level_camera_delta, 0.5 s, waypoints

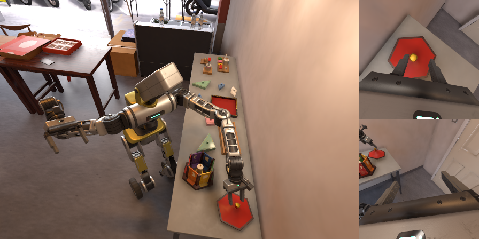R -415 667 474, 58 43 -70, -59 -37 -72, 110. L 322 949 368, 15 87 -47, -96 0 -29, 52. Base. Camera 1071, 3 72 69, 100 -4 0

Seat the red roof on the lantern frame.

R500500500 L519503492499494499500
